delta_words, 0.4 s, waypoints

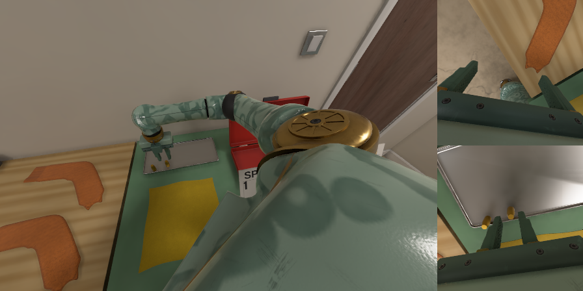R -231 494 380, 0 100 0, 98 0 22, 29. L -464 410 -88, -22 97 14, 54 0 84, 110. Base. Head -57 48. Camera 1359, 0 74 67, 100 0 0

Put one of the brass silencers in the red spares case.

R down 35 near 2 tipaway 0 L right 0 B500500500
